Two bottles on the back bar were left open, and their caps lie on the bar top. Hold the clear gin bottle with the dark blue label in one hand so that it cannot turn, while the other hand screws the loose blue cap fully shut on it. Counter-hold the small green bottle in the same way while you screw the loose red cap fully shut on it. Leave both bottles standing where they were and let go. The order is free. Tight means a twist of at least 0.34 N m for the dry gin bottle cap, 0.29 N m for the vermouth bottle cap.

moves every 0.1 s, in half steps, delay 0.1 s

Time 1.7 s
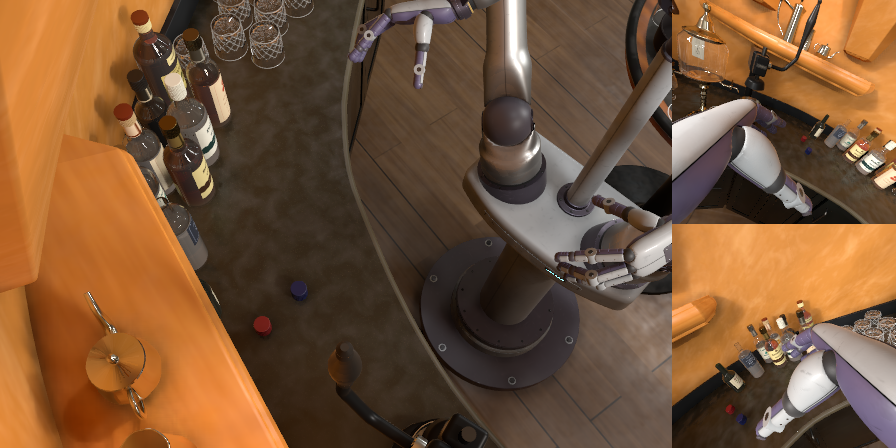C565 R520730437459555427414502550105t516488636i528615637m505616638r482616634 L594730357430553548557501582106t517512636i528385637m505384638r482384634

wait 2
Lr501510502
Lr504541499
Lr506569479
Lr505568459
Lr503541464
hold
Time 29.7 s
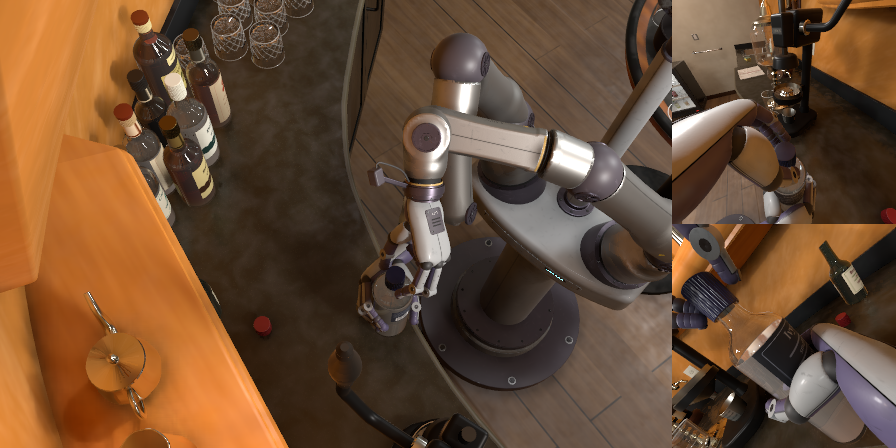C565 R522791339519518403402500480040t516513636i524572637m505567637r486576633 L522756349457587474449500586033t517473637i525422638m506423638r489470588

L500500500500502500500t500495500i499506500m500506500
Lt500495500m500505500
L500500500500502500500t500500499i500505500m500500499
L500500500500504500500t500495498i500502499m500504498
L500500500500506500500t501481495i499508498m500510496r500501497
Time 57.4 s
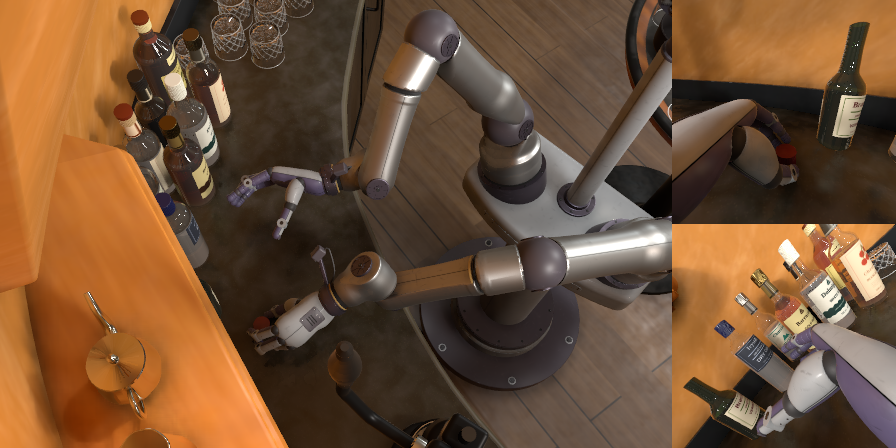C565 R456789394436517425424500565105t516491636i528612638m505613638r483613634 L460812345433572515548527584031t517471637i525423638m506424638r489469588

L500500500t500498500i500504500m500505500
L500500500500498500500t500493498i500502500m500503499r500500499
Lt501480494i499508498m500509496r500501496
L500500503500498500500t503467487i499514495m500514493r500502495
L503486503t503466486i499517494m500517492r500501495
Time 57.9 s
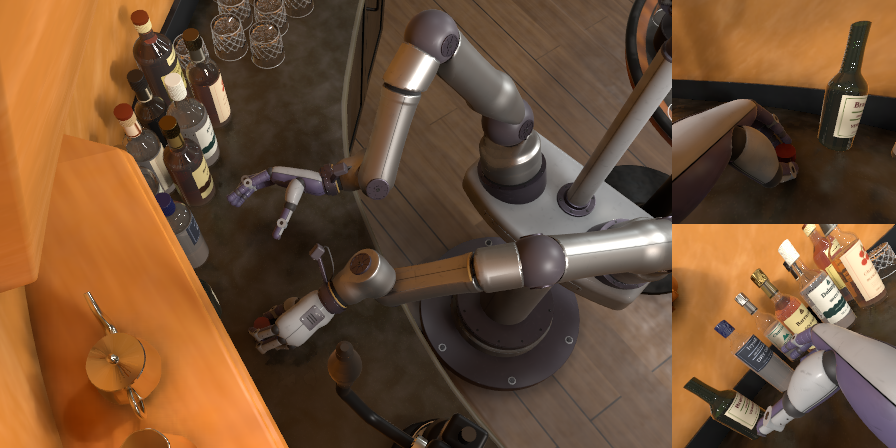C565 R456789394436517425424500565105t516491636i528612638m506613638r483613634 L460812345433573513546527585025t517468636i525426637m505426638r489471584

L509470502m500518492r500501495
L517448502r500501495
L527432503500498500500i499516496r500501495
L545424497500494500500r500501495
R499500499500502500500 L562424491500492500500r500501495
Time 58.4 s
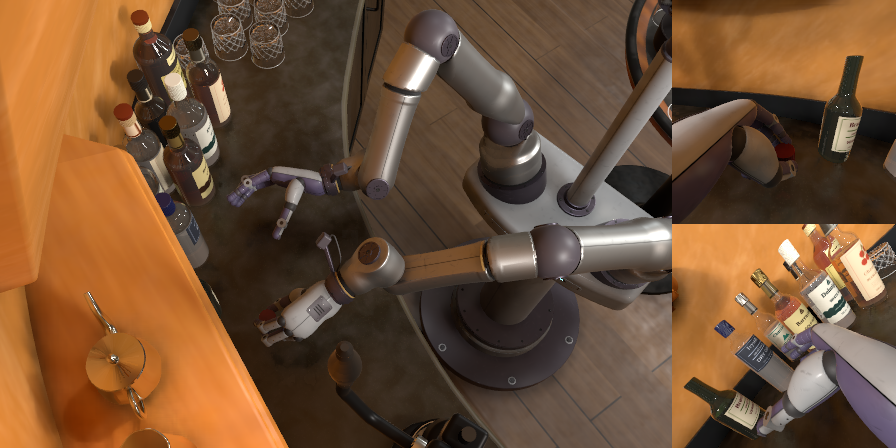C565 R456789394436517425424500565105t516491636i528612638m506613638r483613634 L466797345432572511544528586024t518467636i525426637m505426637r489472577

R497502489500504500500 L576430484499490499500i499516495r500501495
R494504476500508500500 L584436481500488497500r500500495
R491508459500516500500 L588436479500488497500
R484514443500522500500 L588438479500488497500
R480518426501526501500 L589436478500486497500
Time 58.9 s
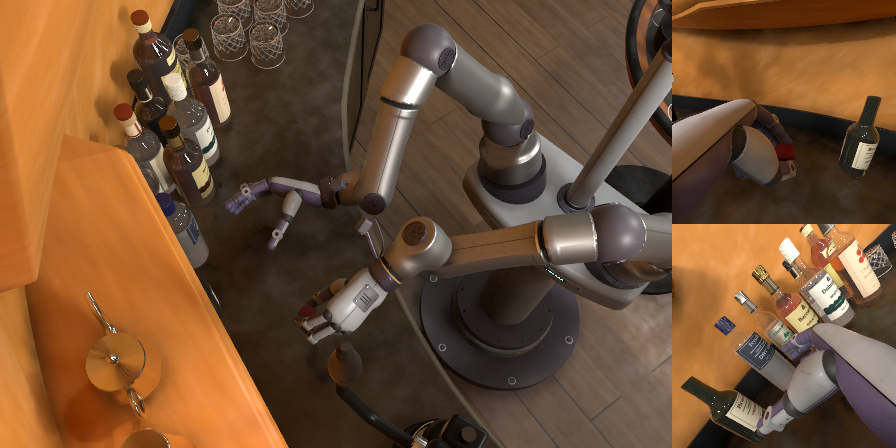C565 R453792384426517435434500575105t516491636i528612638m505613638r483613634 L491777339432573503533528590024t518467636i524426637m505426637r489472571

R478520416501530501500 L589436478501486499500
R477520412500532500500 L587438478500486497500
R477522412500530500500 L588436477499486499500
R477520423500524500500 L587438478500488497500
R478514437500518500500 L587438478500488497500
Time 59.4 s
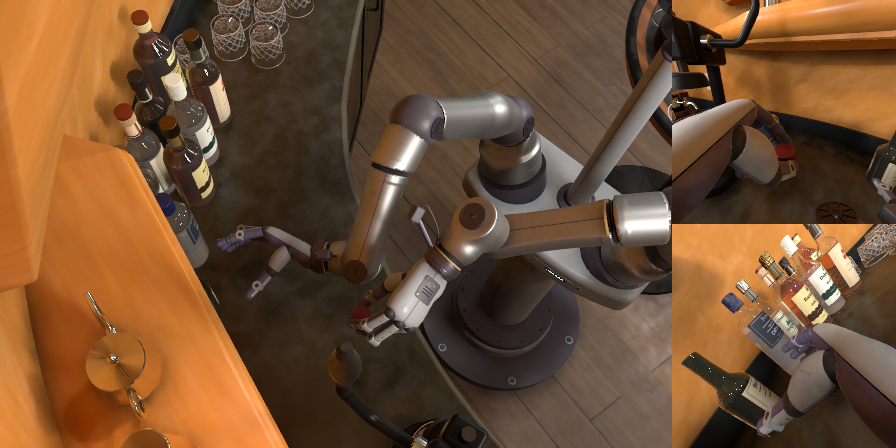C565 R447797364412518455455500589105t516491636i528612638m506613638r483613634 L513761333432573495523528593024t518467636i524426637m505426637r489472571

R480506466499504501500 L578442481500488497500t501468487
R485500487499490501500 L566452484500490497500
R490498499500490500500 L548464489500492500500
L532476491500494500500
L515488495
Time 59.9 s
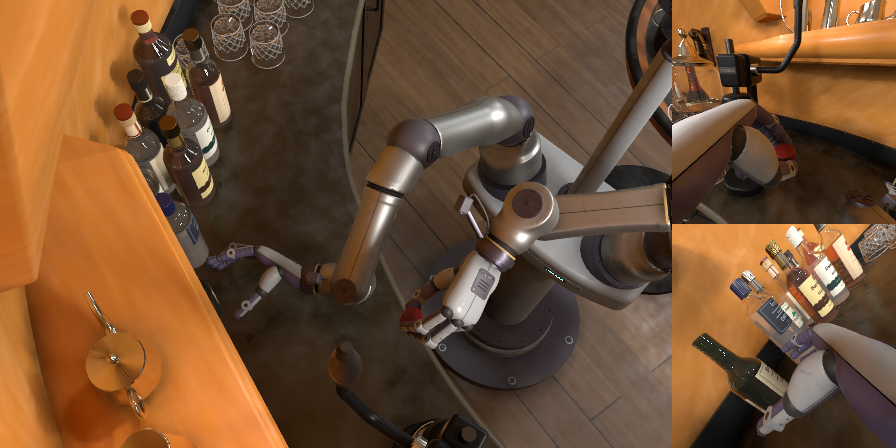C565 R443798359413517454453500589105t516491636i528612638m506613638r483613634 L529750329433573489515527595024t517467636i524426637m505426637r489472571

hold
L500500500
hold
R499500499t500504500i500497500m500498499r500498500
R488502495500502500500t500510500i499491500m500492500r501493500
R475504491500506500500t500513500i499488500m500488500r501489500
R460506485500508500500t500510500i499489500m500488500r501489500
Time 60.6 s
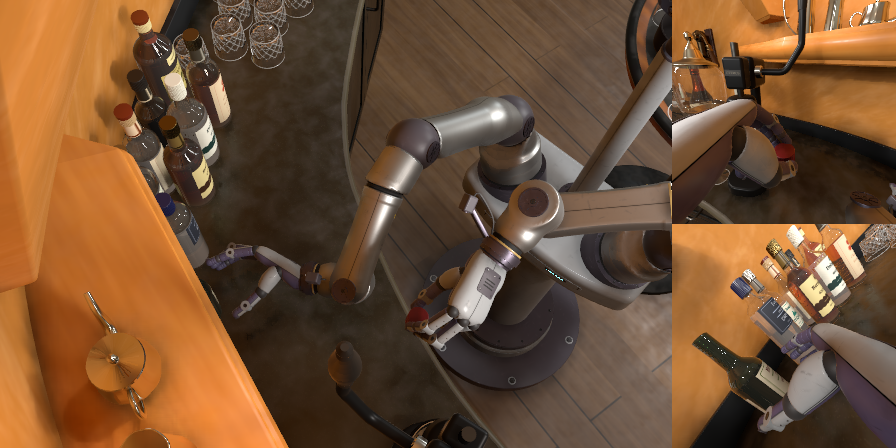C565 R441798359412517455455500589092t517498637i528606638m506608638r483608634 L530749329433574489515528595024t517467636i524426637m505426637r489472571

R449506479500508500500t500508501i500495501m500497500r501492500
R448506477t500502500i500499500m500499500r500500499
R452502476500496500500t500505500i500498500m500498500r500498500
R455502478500486500500t501516499i499491500m500494500r501494500
R459502480499482501500t501529497i499484499m500491499
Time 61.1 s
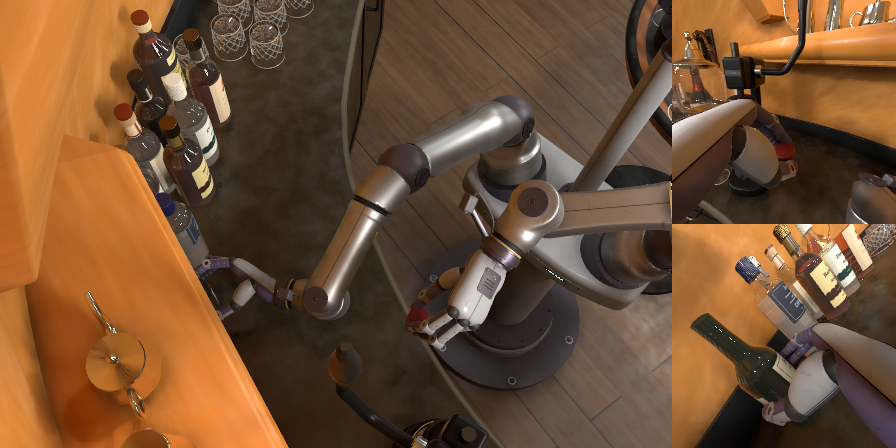C565 R428799353411518457456500590075t517507637i527597638m506599638r484600634 L530749329433573489515528595024t517467636i524426637m506426637r489472571

R465500482499482501500t500496500i500501500m500499500r500499500
R474500487500486500500t499486500r500503500
R487500491t499480500i501509500
Rt500493500i500503500m500502500
R500500500500498500500t500499500
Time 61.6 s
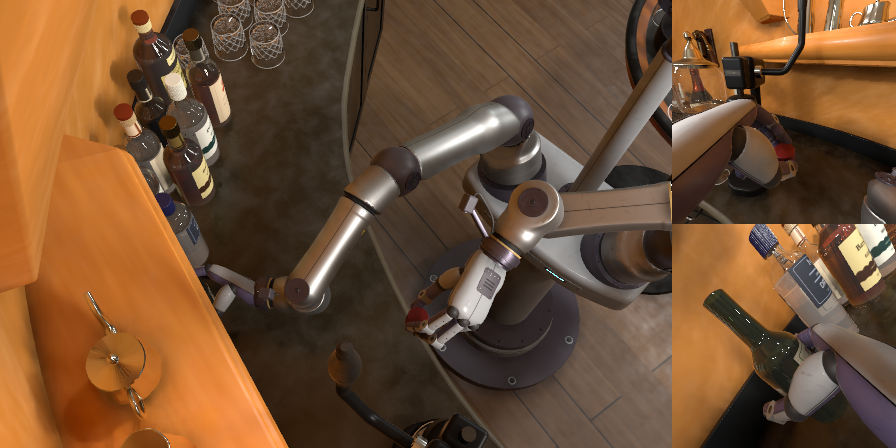C565 R422799349417517447447500584076t516504637i527597638m506597638r484598634 L530749329433573489515528595024t517467636i524426637m505426637r489472571

Rt500502500
hold
Rt500503500i500499500m500497500r500498500
R500500500500502500500t500505500i500497500m500495500r500496500
Rt500505500m500495500r500495500
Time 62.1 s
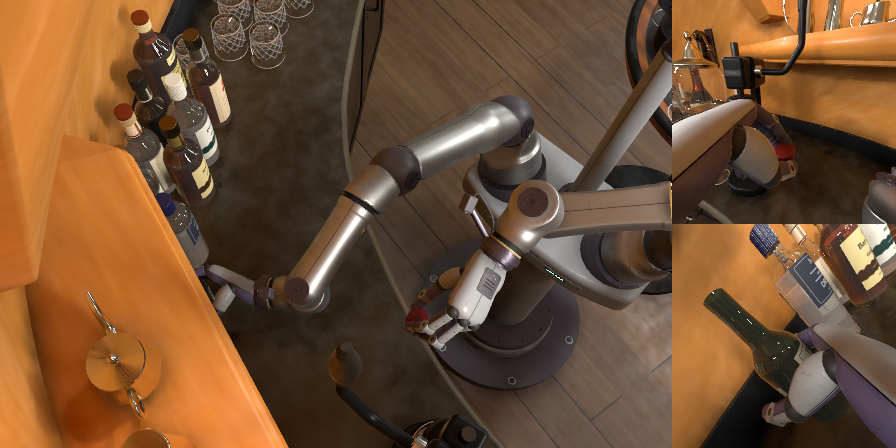C565 R422799349417517447446500584073t516506637i527596638m505596638r484597634 L530749329433573489515528595024t517467636i524426637m505426637r489472571

R500500500500502500500t500505500i500497500m500495500r500495500
R500500500t500504500i500497500m500495500r500495500
R501500499500502500500t500504500i500497500m500495500r500495500
R500500500t500504500i500496500m500495500r500495500 Lt500468487
Rt500504500i500496500m500495500r500495500
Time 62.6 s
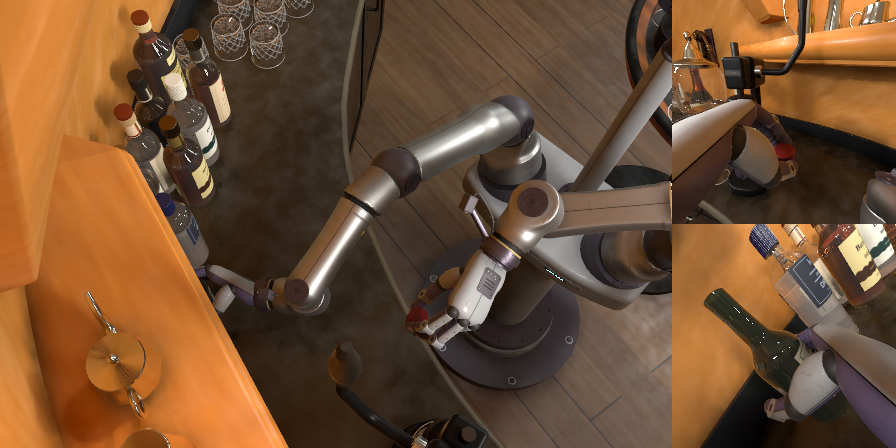C565 R422799349416517448448500585059t517514637i526591638m506587638r485588634 L530749329433574489515528595024t517467636i524426637m506426638r489472571

R497500500t500504500i500496500m500495500r500495500
Rt500504500i500495500m500495500r500495500
Rt500504500i500495500m500495500r500500499
Rt500504500i499494500m500495500r500501500
Rt500504500i499494500m500495500
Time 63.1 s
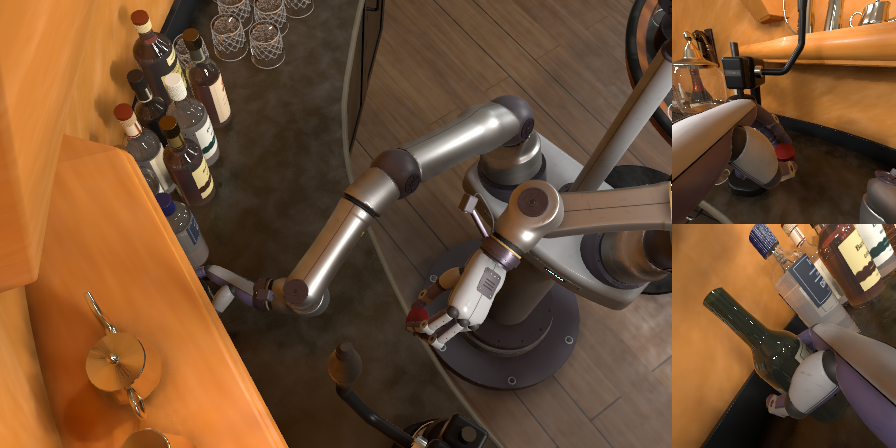C565 R421799349416517448448500585045t517520637i525584638m505579638r485586634 L530749329433574489515528595024t516468636i524427637m506426638r489472571

Rt500504500i500499500m500495500
R500500497t500499500m500495500
Rt500506499i499494499m500499499r500499500
R500500497t501519496i499485497m500496498r500497499
R499500499t503532491i498479495m500492497r500495499
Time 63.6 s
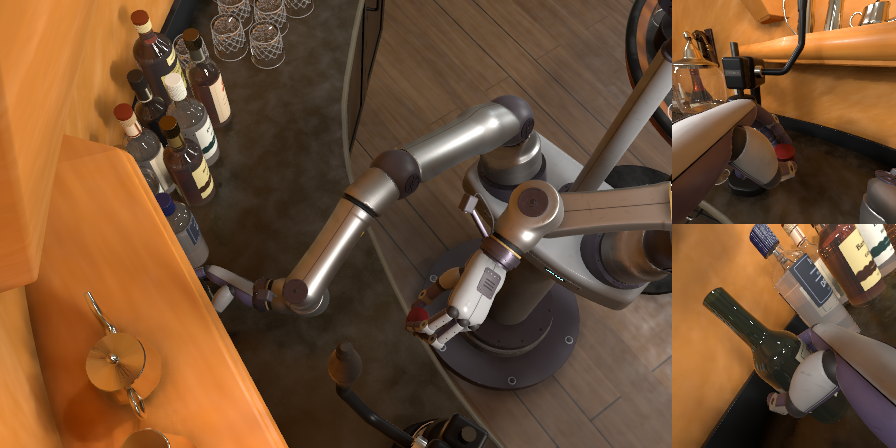C565 R421799349416517448448500585039t517522636i525582638m506576638r485585634 L530749329433574489515528595024t516468636i524427637m505426638r489472571

R499500499t503532490i498479494m500490496r500494499 Lt503468488m500519492
Rt502528491
R499500499t502526493r500494499
Ri499482496
R499498499t502526493
